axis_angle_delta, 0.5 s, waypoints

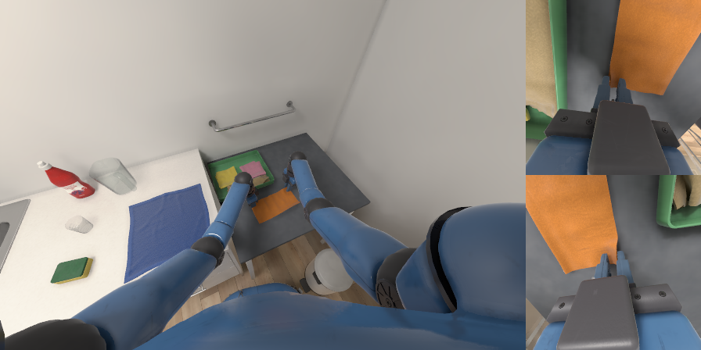R 622 -248 806, -4 12 -99, 96 28 -1, 16. L 559 -36 806, 3 -12 -99, -96 -29 0, 16. Base. Head -10 52. Camera 104 -13 1631, 60 -11 -79, -17 -98 0

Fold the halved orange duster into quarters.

right position: 1.0 0.3 1.7; rotation: 0.29 -0.96 0.05 5.9
left position: 1.1 0.3 1.7; rotation: 0.30 -0.95 -0.01 5.9
base: 0.0 0.0 0.0
